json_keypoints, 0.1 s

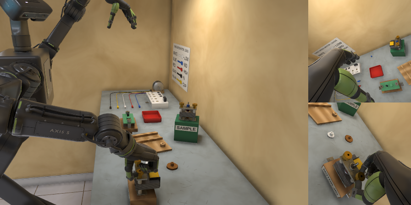R 381 -473 95, 4 3 -100, 91 40 5, 8, tips 17 29 106, 18 61 107, 7 43 73, -10 40 65, -21 39 59. L 424 56 515, 0 0 -100, -99 -14 0, 96, tips 15 12 123, 21 -106 124, 4 -106 125, -13 -107 122, -28 -104 102. Base. Camera 233 -1060 530, 28 91 -32, 96 -29 2
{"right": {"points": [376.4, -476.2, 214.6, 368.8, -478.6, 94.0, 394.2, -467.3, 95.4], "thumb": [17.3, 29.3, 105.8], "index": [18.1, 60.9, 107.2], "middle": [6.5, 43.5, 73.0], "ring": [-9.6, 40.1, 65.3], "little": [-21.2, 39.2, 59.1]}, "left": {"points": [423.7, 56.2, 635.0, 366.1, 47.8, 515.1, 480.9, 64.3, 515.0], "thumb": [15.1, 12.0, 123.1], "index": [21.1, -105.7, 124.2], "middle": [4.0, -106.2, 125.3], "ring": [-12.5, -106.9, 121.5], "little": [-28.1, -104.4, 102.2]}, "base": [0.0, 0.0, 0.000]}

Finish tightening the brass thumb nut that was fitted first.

{"right": {"points": [376.0, -476.4, 214.8, 372.1, -477.1, 94.4, 390.4, -469.0, 95.5], "thumb": [19.3, 48.2, 97.3], "index": [21.9, 44.3, 96.6], "middle": [6.5, 43.0, 70.6], "ring": [-9.6, 40.1, 62.7], "little": [-20.5, 39.2, 56.6]}, "left": {"points": [423.4, 55.5, 635.2, 365.8, 47.3, 515.3, 480.6, 63.8, 515.1]}}
